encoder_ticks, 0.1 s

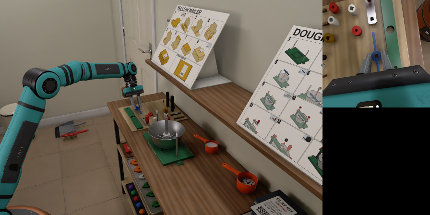R joints -39 33 72 -25 90 -58, 781 465 38, 9 -48 -88, -98 -18 0, 27. Base. Camera 557 -900 722, 23 86 -45, 96 -27 -2
1602,2418,2871,1762,3068,1389,27,0,0,2048

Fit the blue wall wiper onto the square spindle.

1627,2373,2910,1748,3050,1335,0,0,0,2048
